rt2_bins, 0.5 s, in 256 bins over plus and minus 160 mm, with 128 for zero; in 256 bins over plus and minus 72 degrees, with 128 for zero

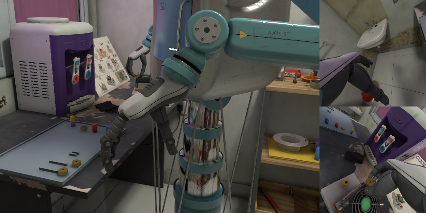R -19 -619 842, 0 1 -100, 99 -12 0, 26, tips 15 26 124, 24 67 125, 6 67 125. L 350 340 921, 0 0 -100, -100 0 0, 96, tips 15 12 123, 21 -106 124, 4 -106 125. Base. Camera 533 788 1163, -41 -86 -31, -90 43 2

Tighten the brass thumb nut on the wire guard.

0 130 129 128 127 128 234 186 128 128 128 128 128 128 128 128 128 128 128 128 128 128 128 0 128 128 128 128 128 128 128 128 128 128 128 128
